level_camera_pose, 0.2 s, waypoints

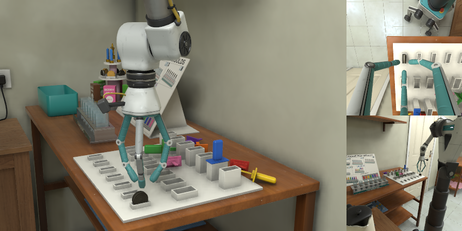R -64 348 821, 0 100 0, 5 0 100, 30, tips 0 -21 200, 19 11 200, -19 10 200. Base. Camera 419, 0 25 97, 100 0 0
R484587455500600500505500600030t500500500i500500500m500500500 B500500500

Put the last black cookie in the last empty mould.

R484590455501600496503504600030
